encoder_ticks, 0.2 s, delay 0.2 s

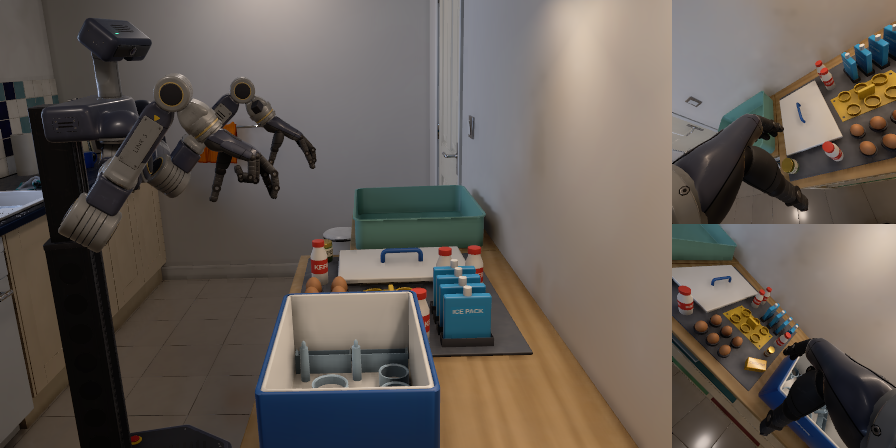R joints 95 79 -38 96 86 -105 -6, 339 -499 360, 0 0 -100, 100 0 0, 96, tips 15 -12 123, 24 105 124, 6 106 125, -10 40 66, -21 39 60. L joints -72 80 43 81 -70 -97 4, 486 -90 339, 0 0 -100, -100 0 0, 96, tips 15 12 123, 21 -106 124, 4 -106 125, -13 -107 122, -28 -104 102. Torso joints 640. Base. Camera 298 -1688 612, 18 95 -27, 98 -20 -4
3132,2952,1613,3136,3027,851,1978,96,15,-12,123,24,105,124,6,106,125,-10,40,66,-21,39,60,1230,2961,2533,2966,1253,949,2088,96,15,12,123,21,-106,124,4,-106,125,-13,-107,122,-28,-104,102,640,0,0,2048

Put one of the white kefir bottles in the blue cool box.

3135,2951,1615,3135,3029,850,1974,96,15,-12,123,24,105,124,5,106,125,-10,40,66,-21,39,60,1228,2961,2532,2967,1252,947,2089,96,15,12,123,21,-106,124,4,-106,125,-13,-107,122,-28,-104,102,640,100,33,2034
